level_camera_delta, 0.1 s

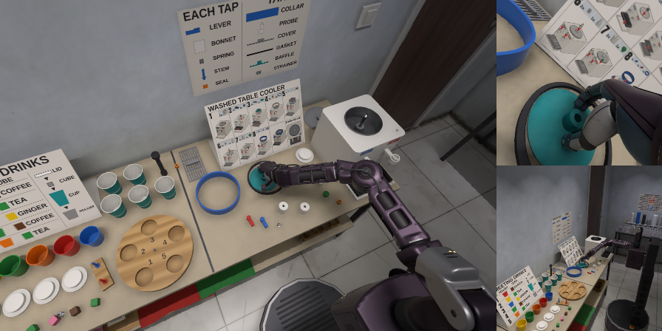R 91 968 552, -4 100 8, -42 -8 90, 46, tips 12 10 104, 20 68 105, 6 69 105, -9 34 55, -18 33 50. Base. Camera 988, 2 85 53, 100 -2 0

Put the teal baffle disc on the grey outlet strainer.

R500500500500500500493t500505500i500495500m500495500r500500499l500500499 B500500500
